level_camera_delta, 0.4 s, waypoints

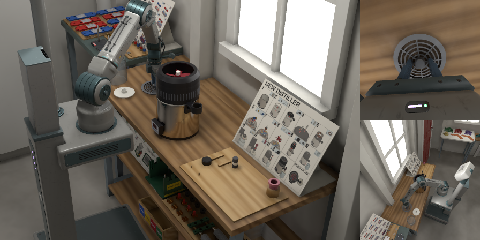R -115 1341 2383, 1 100 -1, 38 -1 -92, 44. Base. Camera 1363, 0 55 84, 100 0 0

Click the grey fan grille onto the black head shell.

R500500500500500500470 B500500500
